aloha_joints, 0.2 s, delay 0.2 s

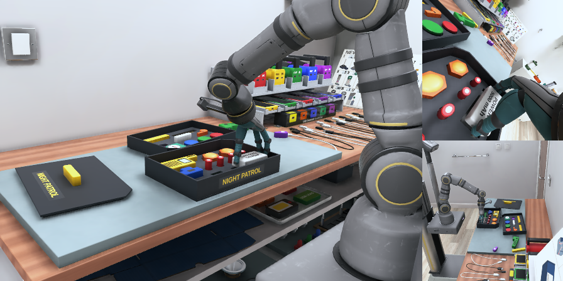R joints -29 9 -24 117 -37 64 114, 417 -69 65, 0 0 -100, 0 -100 0, 78, tips 12 -6 104, 18 85 105, 3 85 105. Torso joints 480. Base. Camera -148 597 360, 69 -66 -29, -68 -73 4
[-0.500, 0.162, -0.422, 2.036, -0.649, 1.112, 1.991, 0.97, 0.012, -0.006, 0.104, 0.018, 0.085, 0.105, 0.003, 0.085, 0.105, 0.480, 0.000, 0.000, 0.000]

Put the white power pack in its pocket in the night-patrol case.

[-0.503, 0.167, -0.422, 2.047, -0.665, 1.095, 2.007, 0.79, 0.013, 0.014, 0.106, 0.017, 0.074, 0.108, 0.003, 0.077, 0.106, 0.480, 0.000, 0.000, 0.000]
